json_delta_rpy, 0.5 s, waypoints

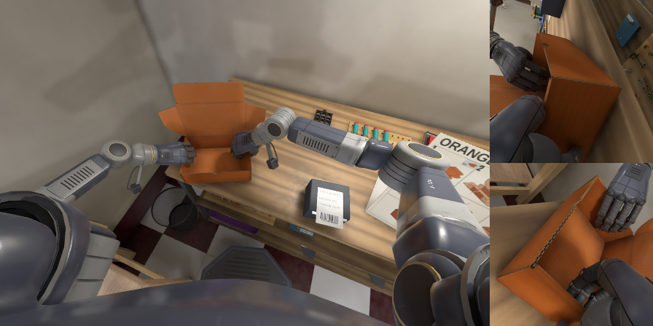R 488 40 35, 28 -8 -96, -11 99 -12, 26, tips 15 29 123, 21 71 125, 4 69 124, -13 69 122, -28 71 109. L 458 265 27, 58 -6 -81, -3 100 -9, 4, tips 15 -42 121, 21 -61 125, 4 -61 125, -13 -61 122, -29 -61 110. Base. Head 6 59. Camera 99 7 631, 51 5 -86, 10 -99 0

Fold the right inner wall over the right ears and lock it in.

{"right": {"position": {"x": 0.0, "y": -3.2, "z": -0.5}, "rotation": {"roll": 8.2, "pitch": 1.5, "yaw": 2.5}, "grip": 0.04, "thumb": {"thumb_x": 1.9, "thumb_y": 18.1, "thumb_z": -5.0}, "index": {"index_x": 0.1, "index_y": -9.6, "index_z": -2.3}, "middle": {"middle_x": -0.2, "middle_y": -9.0, "middle_z": -1.7}, "ring": {"ring_x": 0.0, "ring_y": -4.8, "ring_z": 0.0}, "little": {"little_x": -0.1, "little_y": -5.6, "little_z": 0.0}}, "left": {"position": {"x": 0.9, "y": 0.9, "z": -4.8}, "rotation": {"roll": 0.0, "pitch": 0.3, "yaw": 0.2}, "grip": 0.00, "thumb": {"thumb_x": 2.1, "thumb_y": -14.9, "thumb_z": -6.0}, "index": {"index_x": -0.3, "index_y": 9.8, "index_z": -3.2}, "middle": {"middle_x": 0.2, "middle_y": 4.2, "middle_z": -1.4}, "ring": {"ring_x": 0.6, "ring_y": 2.1, "ring_z": -0.6}, "little": {"little_x": 0.1, "little_y": 1.7, "little_z": -0.3}}, "base": {"forward": 0.0, "left": 0.1, "turn_left": 0.0}}
